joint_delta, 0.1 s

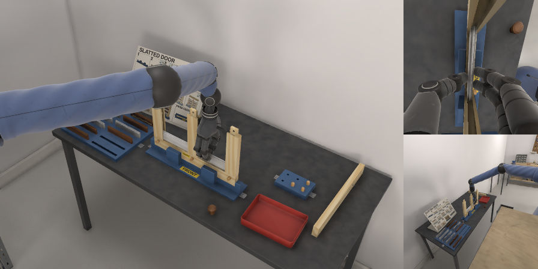R joints 90 35 -122 61 -65 16 -59, 911 -451 114, -7 -2 -100, -100 3 7, 8, tips 0 -16 176, 15 14 178, -15 14 178. Torso joints 812. Base. Camera -199 -1212 1331, 63 45 -64, 58 -81 0

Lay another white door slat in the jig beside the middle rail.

R499499500499500500500505t500497500i500502500m500502500 B500500500
